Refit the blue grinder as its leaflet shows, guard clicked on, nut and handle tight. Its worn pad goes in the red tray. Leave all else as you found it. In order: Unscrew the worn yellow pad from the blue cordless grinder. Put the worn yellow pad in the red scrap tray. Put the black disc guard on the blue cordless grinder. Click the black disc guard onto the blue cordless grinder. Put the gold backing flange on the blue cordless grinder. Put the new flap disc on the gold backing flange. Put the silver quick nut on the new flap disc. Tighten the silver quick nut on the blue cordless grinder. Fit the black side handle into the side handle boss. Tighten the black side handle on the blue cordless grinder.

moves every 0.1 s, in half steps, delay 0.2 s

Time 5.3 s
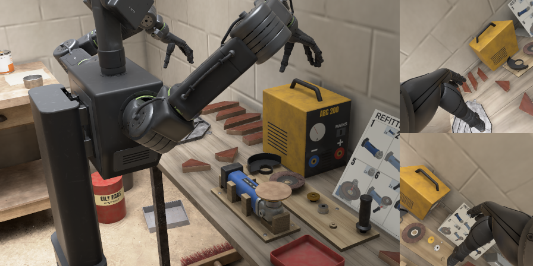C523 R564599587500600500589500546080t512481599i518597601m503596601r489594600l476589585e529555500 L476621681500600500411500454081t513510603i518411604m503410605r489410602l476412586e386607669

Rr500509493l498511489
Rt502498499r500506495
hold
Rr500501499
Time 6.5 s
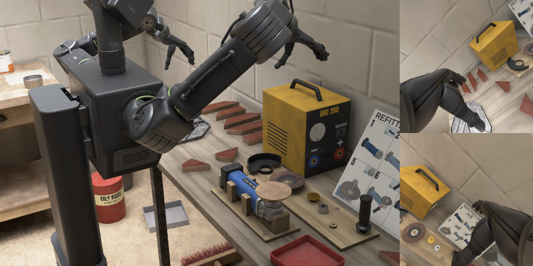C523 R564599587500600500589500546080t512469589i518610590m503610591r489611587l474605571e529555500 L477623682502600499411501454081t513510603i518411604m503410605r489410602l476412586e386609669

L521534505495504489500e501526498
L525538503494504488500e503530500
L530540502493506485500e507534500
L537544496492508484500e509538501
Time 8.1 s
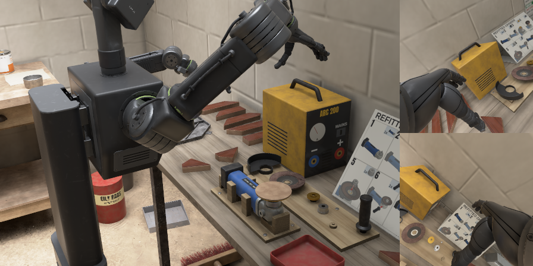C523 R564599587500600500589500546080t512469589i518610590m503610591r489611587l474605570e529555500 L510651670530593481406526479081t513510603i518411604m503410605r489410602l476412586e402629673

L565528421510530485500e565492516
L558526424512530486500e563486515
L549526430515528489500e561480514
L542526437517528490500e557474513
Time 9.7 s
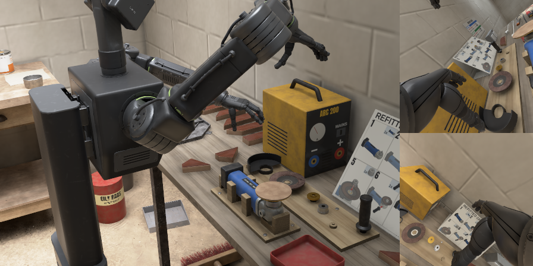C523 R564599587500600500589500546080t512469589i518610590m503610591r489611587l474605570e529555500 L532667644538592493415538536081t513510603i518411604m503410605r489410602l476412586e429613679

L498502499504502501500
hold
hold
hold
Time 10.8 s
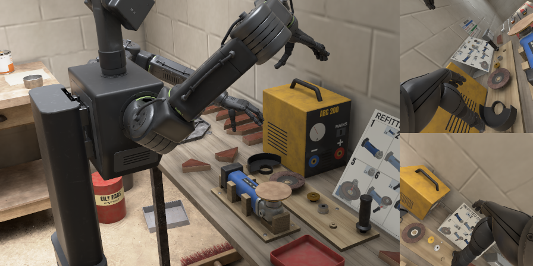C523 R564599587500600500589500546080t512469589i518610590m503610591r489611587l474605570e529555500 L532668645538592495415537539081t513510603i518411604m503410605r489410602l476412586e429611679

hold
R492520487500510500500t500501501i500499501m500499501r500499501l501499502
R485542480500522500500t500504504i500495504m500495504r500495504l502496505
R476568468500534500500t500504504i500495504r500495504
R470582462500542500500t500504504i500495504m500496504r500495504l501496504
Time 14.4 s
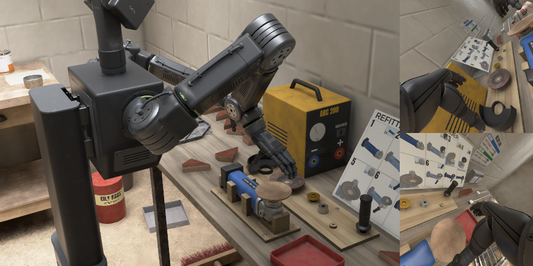C523 R545665561500600500579500438080t512476596i518602596m504602597r489603594l476599577e535566526 L532668644538592495415537539081t513510603i518411604m503410605r489410602l476412586e429611679

R496580495
R498588496e534582524
R496578495
R496560495
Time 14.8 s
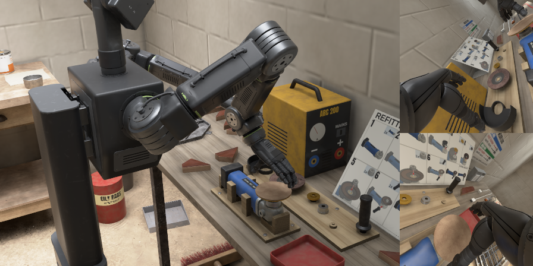C523 R544675561500600500578500438080t512476596i518602596m504602597r489603594l476599577e539574530 L532668645538592495415537539081t513510603i518411604m503410605r489410602l476412586e429611679

R499538494
R498522496
hold
hold
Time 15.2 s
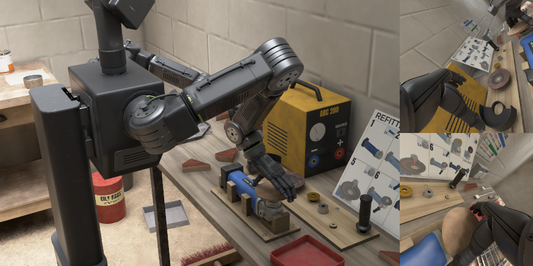C523 R544683560500600500578500438080t512476596i518602596m504602597r489603594l476599577e542581532 L532668644538592495415537539081t513510603i518411604m503410605r489410602l476412586e429611679

hold
hold
Rt500502501i500496502m500498502r500498502l500498502
Rt500509505i500491506m500492506r500492505l500493506
Rt500512506i500488507m500488507r500488507l500490508
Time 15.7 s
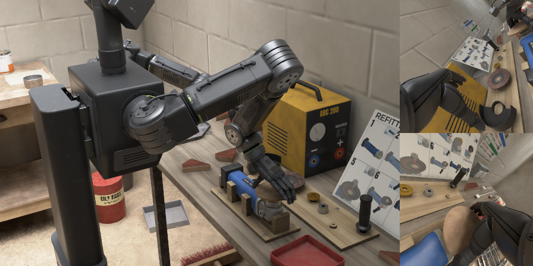C523 R544684560500600500578500438080t512477596i518601597m504602598r489603594l476599577e542582532 L532668644538592495415537539081t513510603i518411604m503410605r489410602l476412586e429611679

Rt500508505r500492505
Rt501504501i500497501m500502498r500497502l500498501
Rt501503500
Ri499497500
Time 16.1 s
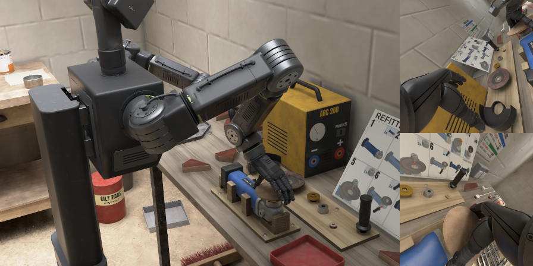C523 R544683560500600500579500438080t512481599i518597600m504593603r489593601l476589584e542581532 L532668644538592495415537539081t513510603i518411604m503410605r489410602l476412586e429611679

Rt500506503i499489505m500494503r500496502l500497503
Rt500509504i499489505m500492504r500493502l501495504
Rt500511504i500489505
Rt501512504
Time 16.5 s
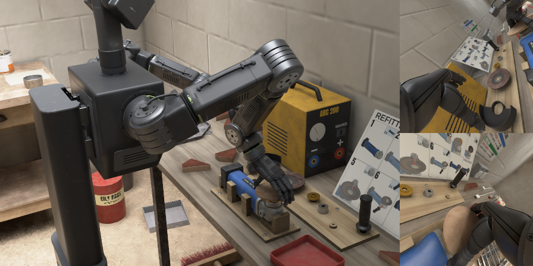C523 R544683560501600500579499438080t512482600i518597601m504592604r489589602l476588586e542581532 L532668644538592495415537539081t513510603i518411604m503410605r489410602l476412586e429611679

R498502499502494501500t501512504i499488505m500497501r500499500
R498502499502484501500t500513504i499487505m500496501r500498501
R498502499502466501500i499484506
R498502499499448502500t498513503i500483506m500495501r501497501
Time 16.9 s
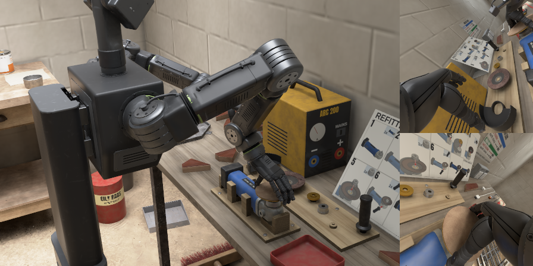C523 R544683560501600500580500440080t514484601i517598600m503592604r489589602l477585587e542581532 L531668644538592495415537539081t513510603i518411604m503410605r489410602l476412586e429611679

R500504500499428502500t494514503i501482506m501494501e509498467
R498504499499408502500t489515503e520512436
R497504498502388501500t487516503i503481507m502493501r502497501e531530390
R497504498502370501500t487517503e533546345
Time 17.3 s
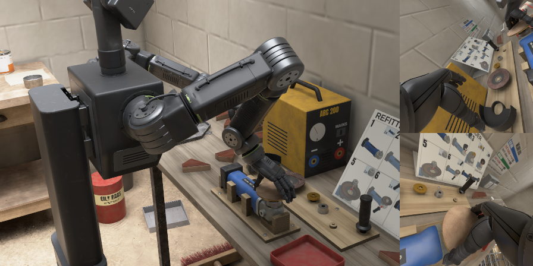C523 R544683561500600500595500469080t518486601i515597600m502592604r488588602l477585587e543580527 L532668644538592495415537539081t513510603i518411604m503410605r489410602l476412586e429611679

R497504498502356501500e523558311
R496504495502350501500t495519503i501479507m501491501r501494502e503560297
R497504493500346500500e484554310
R497506493500346500500t500521504i500478507m500490502r501493502e473542344
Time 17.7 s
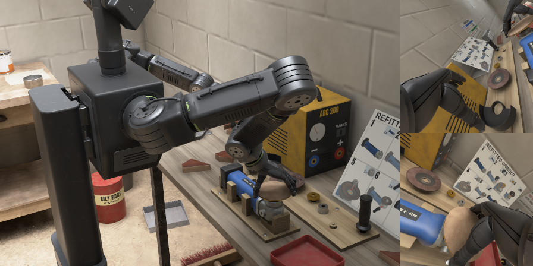C523 R544683561499600500591501542080t509486601i518598600m504593604r490591602l477585587e547587501 L532667644538592495416537539081t513510603i518411604m503410605r489410602l476412586e429611679

R499504494502362501500e473530393
R498504496502390501500t500522504i499476507m500489502r500492502e482514436
R500504497503416502500t500523504m500488502r500491502e491506474
R500504497502432501500t500525503i500475507e498500496
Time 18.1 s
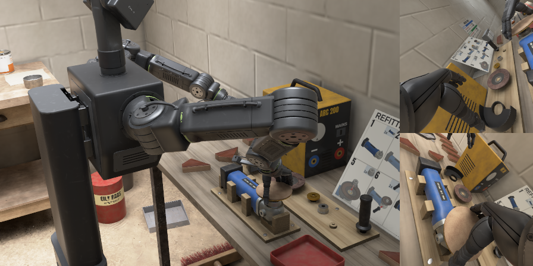C523 R544683561500600499543501590080t510486601i518598600m504593604r490591602l477585587e544592483 L532667644538592495415537539081t513510603i518411604m503410605r489410602l476412586e429611679

R500504497502440501500t500526504e503496510
R500506497500442500500t500527503i500475507m501487501e505504511
R500506500500440500500t499528503i500474507e503536495
R497504500500434500500e501570478
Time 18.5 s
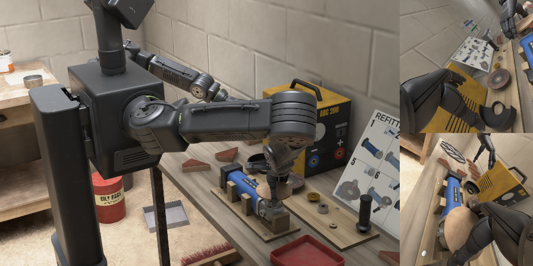C523 R544683560500600500501500600080t512486602i517597600m503592604r489590602l477585587e542592479 L532668644538592495415537539081t513510603i518411604m503410605r489410602l476412586e429611679

R497504500502430501500t497530503i500472507m500486502r501491502e501588478
R496504499502428501500
R496506499502410501500t497533503i500471507r502491502
R496506499502384501500
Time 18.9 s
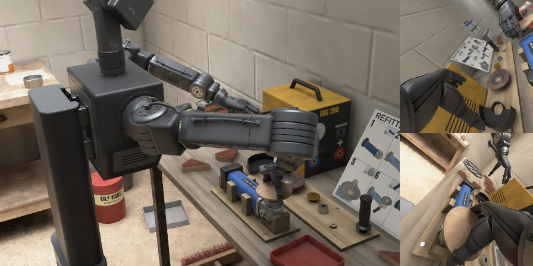C523 R545683560500600499466501594080t513485602i517597601m503592604r489590602l477585587e542602476 L532667644538592495415537539081t513510603i518411604m503410605r489410602l476412586e429611679

R496506499502362501500t496535503i500470507m501485502r502490502
R494506501500352503500e535524610
R494506501500348503500t497534503i500471507e532506625
R493506503500346503500t497533503e529476643
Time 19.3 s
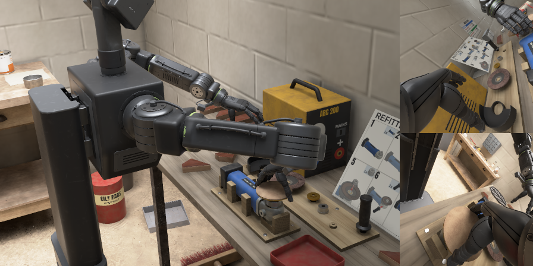C523 R545683560501600499420501560080t512485601i518596601m503592604r489590602l477585587e545608482 L532668644538592495415537539081t513510603i518411604m503410605r489410602l476412586e429611679

R492506501500346503500t502540502i499474507m500488501r500495501e516452651 Le500504500
R493506500499346502500e503426663
R493504500497346500500t500539503e485414663
R495504497497348500500t498537502i500474507m501488501e474420648
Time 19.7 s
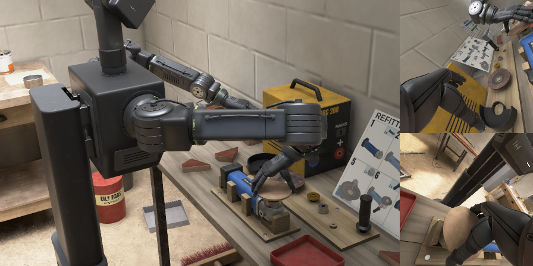C523 R545683561501600501404501471080t517486602i517598600m503592604r489590602l477585587e550602508 L532668644538592495415536539081t513510603i518411604m503410605r489410602l476412586e429611679

R496504495497360500500t495526503i500479507m501491501r501496501e471440614
R497504493497380500500t493517503i500483506m501494501r501497501
R497504493497416500500t492511502i501486506m501495501r501498501e483478549
Rt492508501i501487505m501496501
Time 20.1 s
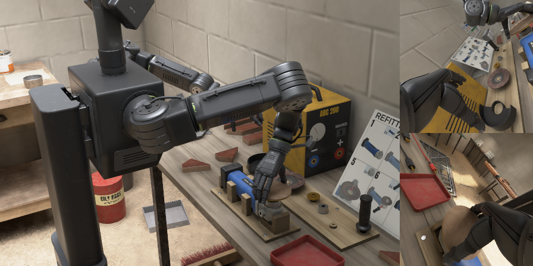C523 R544682561501600501452502412080t519486602i517599600m503593604r489590602l477585587e546591527 L531668645538592495415537539081t513510603i518411604m503410605r489410602l476412586e429611679

R499504494t494506501i500488505r501499500
R499504494499492502500t496512502i500484506m500494501r501497501
R498504496t498527504i499479507m500490502r500496501
Rt500544502i499470508m500485502r500494502
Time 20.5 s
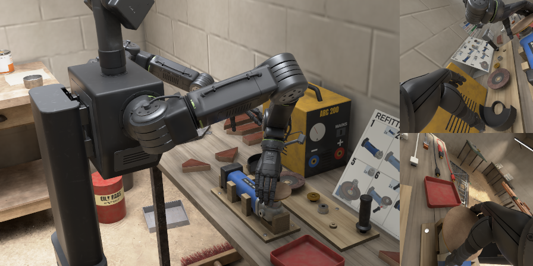C523 R544683561500600500471500404080t515486601i518598600m503593604r489591602l477585587e544589530 L532668644538592495415537539081t513510603i518411604m503410605r489410602l476412586e429611679

Rt501552498i499466507m500483501r500492502
R500500497
Ri499466507
Rm501482501
hold
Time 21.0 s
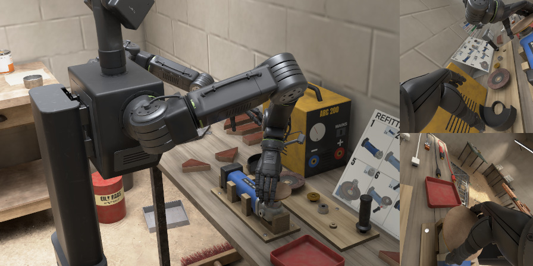C523 R544682561500600500472500404080t516488602i518597600m503593604r488590602l477585587e544589530 L532668645538592495415537539081t513510603i518411604m503410605r489410602l476412586e429611679

R500500497500500500500
hold
hold
hold
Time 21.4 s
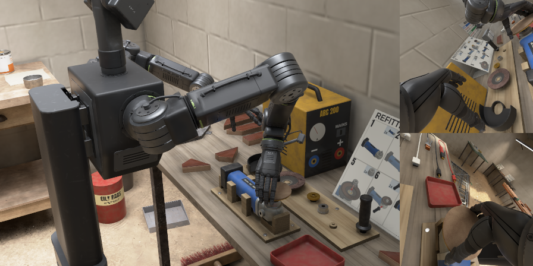C523 R544682561501600501472501404080t517487602i517597600m503593604r488590602l477585587e544589530 L532667644538592495415537539081t513510603i518411604m503410605r489410602l476412586e429611679

Rt499542501i499472507m501485502r502494501
Rt499516503i500490504m500494501r501498501
Rt500499500i500499500m500500499r499500500
Rt500499500i500500499m500500499r500501500l500501499
Rt500499500i500500499m500501499r500501499l500502499
Rt500501500i500502499m500502499r500502498l500503498
Rt500499499i500504497m500505497r500505497l499508495
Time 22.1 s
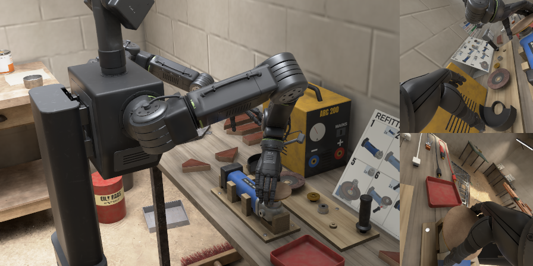C523 R544682561501600501472501404080t517483601i517599599m502595603r488592602l477585587e544589530 L532668644538592495415537539081t513510603i518411604m503410605r489410602l476412586e429611679

Rt498492494i500506495m501510492r501509494l500511492
Rt498490493i500505495m501509493r501509494
Rt496494496i500502499m501504497r501506496l500505496
Rt498499499i500498502m500499501l499504496
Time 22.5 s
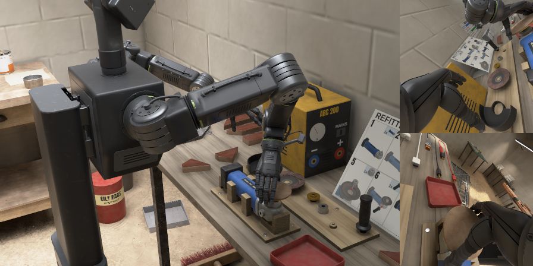C523 R544683561500600500472501404080t516478598i517604595m503603597r488599597l477594581e544589530 L532668645538592495415537539081t513510603i518411604m503410605r489410602l476412586e429611679

R498502496500506500500i500497503
R496504495500514500500t499501500m500498501
R496504495500532500500
R498502496500554500500i500499500e507512483
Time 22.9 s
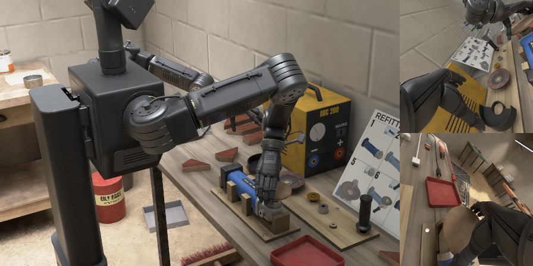C523 R544683561500600500471500404080t513475595i517603596m503603597r489603594l477598578e545589530 L532668644538592495415537539081t513510603i518411604m503410605r489410602l476412586e429611679

R501500496500586500500
R501500496500614500500
R500500497502634501500
R500500497502646501500e521544390
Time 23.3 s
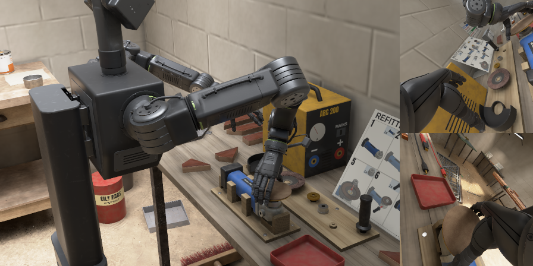C523 R544683561501600500441500419080t512476595i517602596m503603597r489603594l477598578e546592525 L532668645538592495415537539081t513510603i518411604m503410605r489410602l476412586e429611679

R500500497502650501500e516562362
R498500496500650503500e504570344
R499498494502650501500e491566339
R501496496502650501500
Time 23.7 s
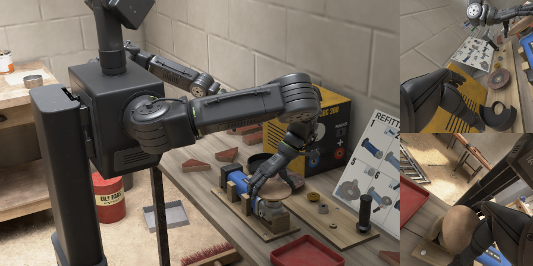C523 R544683561501600500401501484080t512476595i517602596m503603597r489603594l477598578e549600506 L532668644538592495415537539081t513510603i518411604m503410605r489410602l476412586e429611679

R501496496502652501500
R500498497502650501500e464506381
R498496499504636501500e465502404
R497496500504620501500
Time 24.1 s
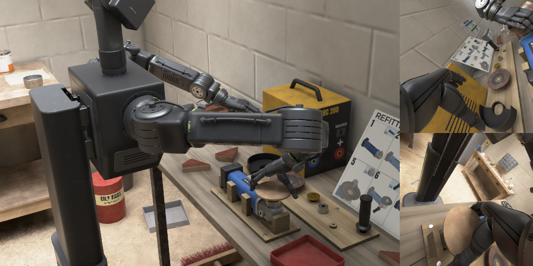C523 R544684560501600498422502563080t512476595i517602596m503603597r489603594l477598578e545604484 L532667644538592495415537539081t513510603i518411604m503410605r489410602l476412586e429611679

R496496502506606499500e479474456
R493496503504598501500e484486467
R490494503504592501500
R493494503504590501500
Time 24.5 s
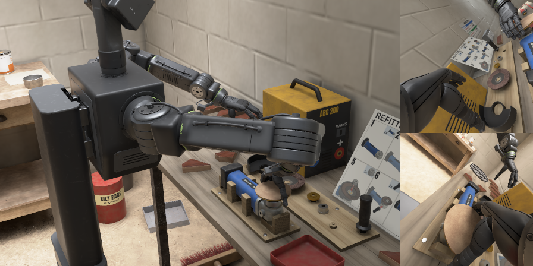C523 R545684560501600498472502596080t512476595i518602596m503603597r489603594l477598578e542602476 L532667644538592495415537539081t513510603i518411604m503410605r489410602l476412586e429611679

R496496502503600500500
R502496501502620497500
R503496502503638495500
R503494502503648495500e525560559
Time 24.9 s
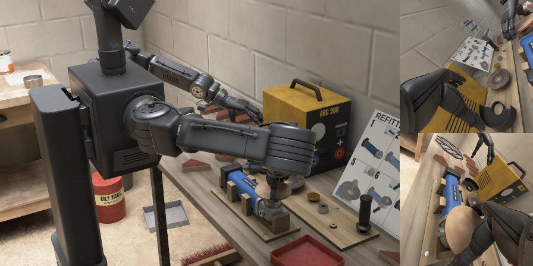C523 R543684560498600498529503596080t512476595i518602596m503603597r489603594l477598578e539609470 L532668644538592495415537539081t513510603i518411604m503410605r489410602l476412586e429611679

R501494506505640496500e538536592
R495496507504622498500e554460631
R497496505501604496500e554390670 Le503498500
R501496498498596496500e538348693
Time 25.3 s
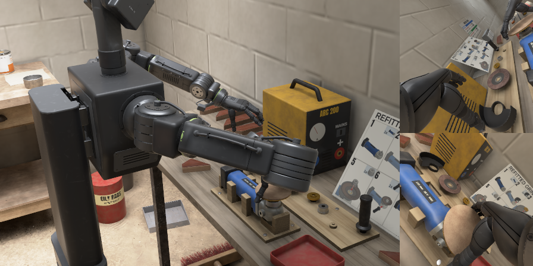C523 R544684560498600500588502548080t512476595i517602596m503603597r489603594l477598578e544615482 L532668644538592495415537539081t513510603i518411604m503410605r489410602l476412586e429611679

R509494491493608495500e510350705
R508494489493624495500e486376693
R507492490493626495500e473408664
R502492494495612497500e467436631
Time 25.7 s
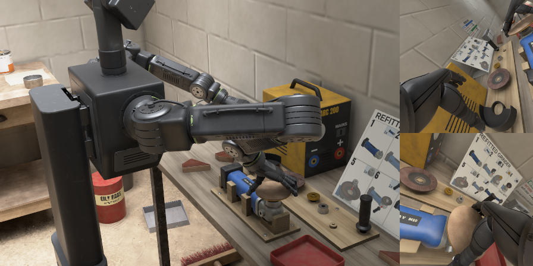C523 R543684561498600502600503494080t512476595i518602596m503603597r489603594l477598578e548594511 L532668644538592495415537539081t513510603i518411604m503410605r489410602l476412586e429611679

R501494496497576498500e474458582
hold
R500498497497516500500
R500498497
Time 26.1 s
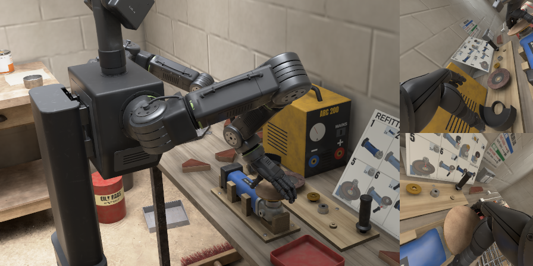C523 R544683561500600501581501441080t512476595i518602596m503603597r489603594l477598578e544585527 L532668645538592495415537539081t513510603i518411604m503410605r489410602l476412586e429611679

hold
hold
R500498497t500505503i500495504m500495504r500494504l500495504e498494503
R501498496500496500500t500511507i500489507m500489507r500489507l500490508e493490510
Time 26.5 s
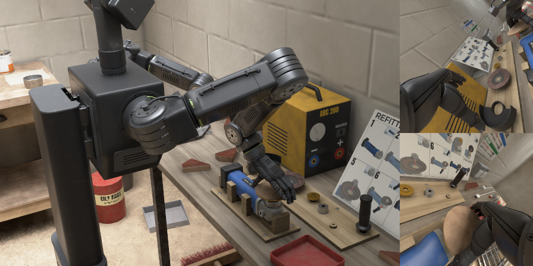C523 R544683561500600500578500438080t512476595i518602596m503603597r489603594l477598578e544585528 L532668644538592495415537539081t513510603i518411604m503410605r489410602l476412586e429611679

R501498496500488500500t500511506i500487507m500488507r500488507
R500500497500480500500t501506503i500497501m500497501r500495503l500499501
R500502497500462500500t500502499i500496501m500503497
R500502497500442500500t499503500m500504497
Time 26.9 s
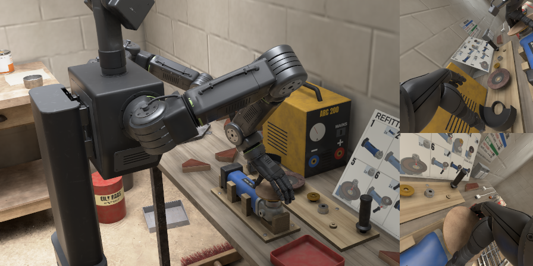C523 R544683561500600500580500441080t513481599i517597600m503592604r489592601l477588586e543583529 L532668644538592495415537539081t513510603i518411604m503410605r489410602l476412586e429611679

R500500497500410500500t498504501i501493503m500499500r500497501l500498501
R498500496500382500500t499505502e519506411
R498500496500364500500t498506502i501494503e528532356
R498500496500354500500t499506502i500493503e524552316
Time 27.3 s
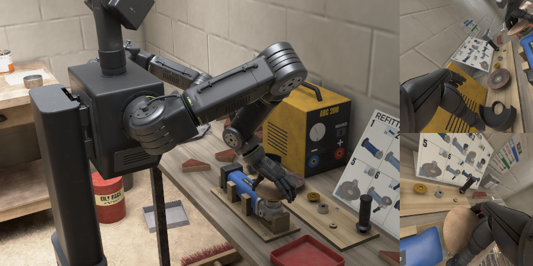C523 R544683561500600500596500472080t513482599i517595600m503595602r489591602l477588585e544581524 L532668645538592495415537539081t513510603i518411604m503410605r489410602l476412586e429611679

R499500494503352500500t499506502i500491504m500499501r500498501e505556301
R499500494503352500500t499506502r501497501e486550307
R499500494503352500500t498507502i501489504m500498500e473544337
R499502494500356500500t497508502i500487504m500498500e472530380
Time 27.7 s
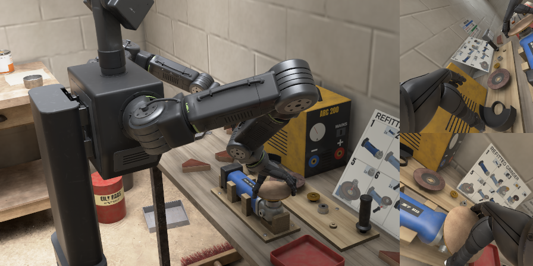C523 R544683561499600499588501548080t514485600i517597600m503593603r489590602l477587586e546589495 L532667644538592495415537539081t513510603i518411604m503410605r489410602l476412586e429611679

R501500496503378500500t496509502i500486505e479516426
R502500497504404501500t496508502i500488505m500498501r500496501e488510465
R501500498506426502500e495502489
R503500500504436501500e500500503
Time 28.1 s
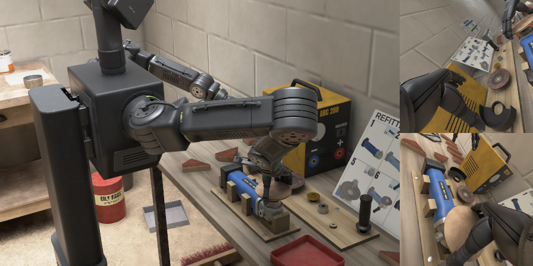C523 R544683560500600497531502595080t513487601i518597600m503593602r489591602l477587586e542592480 L532668644538592495415537539081t513510603i518411604m503410605r489410602l476412586e429611679

R503502500503440500500t496506502i500485506m500497501e503512502
R504502501503432500500
R502502501502418501500e502586477
R501502498502406504500t496509502i499488504
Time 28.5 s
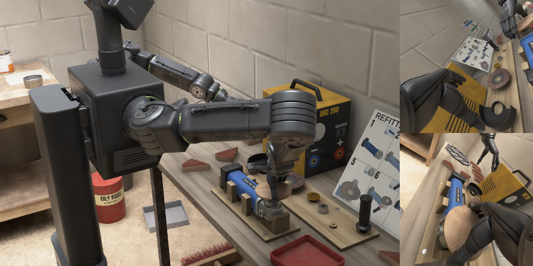C523 R544683560501600499494501600080t513485601i518598600m503592603r489590602l477587586e542594479 L532668644538592495415537539081t513510603i518411604m503410605r489410602l476412586e429611679

R500502497502388504500
R500502497502372504500
R498500499502358504500t496507501i499487505m501498500r501495501e531538588
R497500500502352504500e534516612
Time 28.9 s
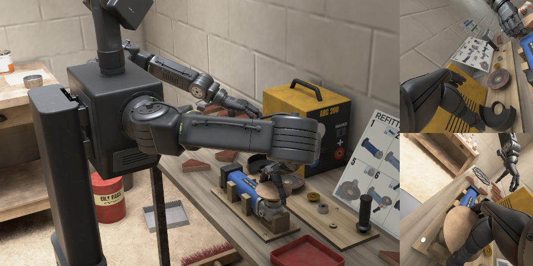C523 R544683560501600499445502583080t513485601i518597600m503592603r489590602l477587586e544606480 L532667644538592495415537539081t513510603i518411604m503410605r489410602l476412586e429611679

R497500500500350503500e531494630
R497500500500350503500e523474638
R497500500499350502500e513450648
R497500500497350500500e499426658
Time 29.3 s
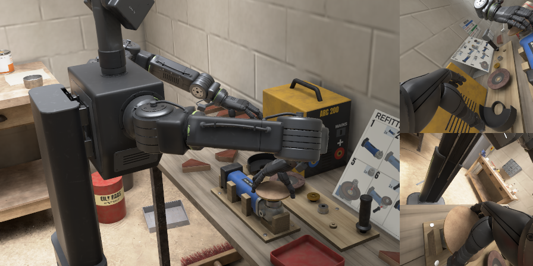C523 R544683560501600500402501518080t512486601i518597600m504592603r489590602l477587586e549607498 L532668644538592495415537539081t513510603i518411604m503410605r489410602l476412586e429611679

R497500500497350500500e482412661
R498498499497352500500e472420644
R498498499497366500500e471442611
R497498498497386500500
